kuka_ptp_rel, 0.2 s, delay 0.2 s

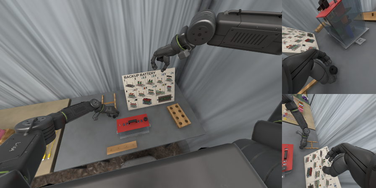R joints 129 61 -117 121 102 -51 13, 465 -163 470, 0 1 -100, 71 71 1, 21, tips 13 23 104, 20 56 105, 5 57 105, -8 34 55, -18 33 50. L joints 56 29 -99 56 126 -41 -91, 496 136 27, 0 0 -100, -2 100 0, 35, tips 12 -15 104, 20 -63 105, 5 -63 105, -8 -34 55, -18 -33 49. Torso joints 870. Base. Camera 128 -15 752, 59 -12 -80, -19 -98 0

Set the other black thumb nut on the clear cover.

R: GRIP(20.8)
L: PTP_REL {A1 -0.06, A2 -0.10, A3 0.11, A4 -0.21, A5 -0.01, A6 -0.09, A7 -0.10}
